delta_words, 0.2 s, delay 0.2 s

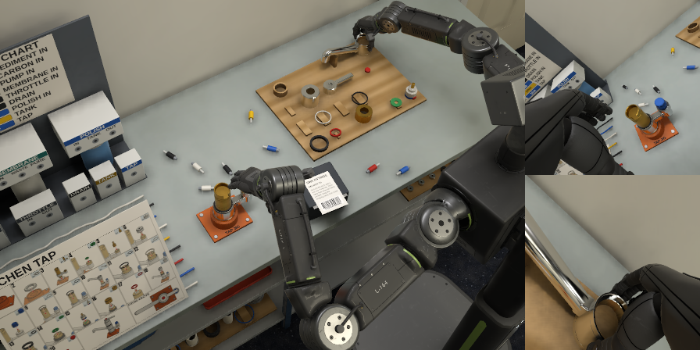R 325 1550 1528, 0 100 0, -54 0 84, 53, tips 12 5 105, 17 70 106, 3 71 105, -10 65 102, -23 61 92. L -7 1296 801, 0 100 0, 65 0 -76, 81, tips 13 10 103, 18 -89 104, 3 -90 105, -11 -90 102, -24 -88 86. Base. Camera 1597, 0 83 55, 100 -1 0

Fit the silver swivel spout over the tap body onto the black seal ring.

R right 0 close 19t502531494i500484498m501491498r500500500l500506500 L right 0 tipaway 0 B500500500
